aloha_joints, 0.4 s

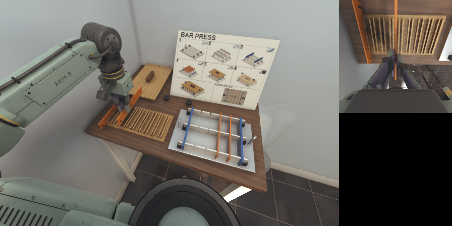R joints -101 102 72 116 -109 -100 -15, 539 264 953, 0 1 -100, -8 -100 -1, 3. Torso joints 618. Base. Head 14 50. Camera 231 19 1344, 63 15 -76, 24 -97 0
[-1.755, 1.786, 1.255, 2.033, -1.902, -1.746, -0.266, 0.03, 0.618, 0.000, 0.000, 0.000, 0.239, 0.865]

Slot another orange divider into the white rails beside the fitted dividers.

[-1.668, 1.852, 1.193, 2.191, -2.020, -1.702, -0.534, 0.00, 0.618, 0.000, 0.000, 0.000, 0.239, 0.865]
